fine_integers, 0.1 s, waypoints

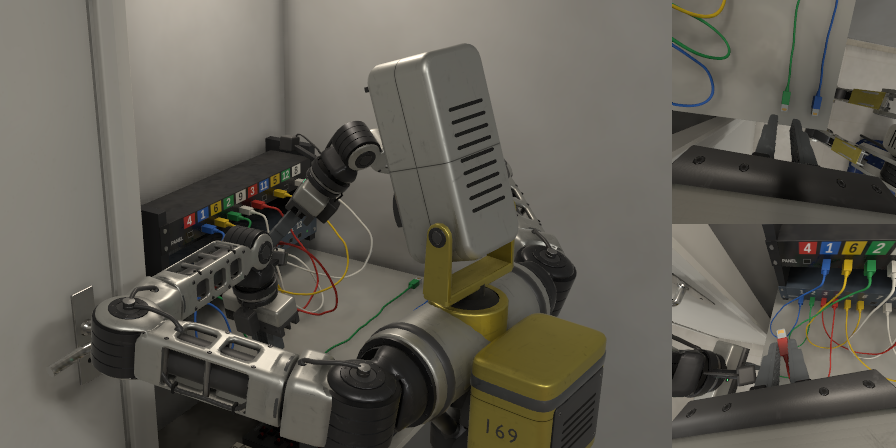R 460 -92 238, 56 30 -77, 48 -88 0, 13. L 395 -4 77, 2 -24 -97, -100 -5 0, 18. Base. Camera -525 983 832, 58 -73 -37, -78 -63 0
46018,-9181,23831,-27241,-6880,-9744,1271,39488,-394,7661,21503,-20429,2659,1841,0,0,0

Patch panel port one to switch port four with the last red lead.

48252,-8933,23614,-28078,-5054,-10132,0,39336,-324,6977,21848,-20146,2683,1841,-15,0,1
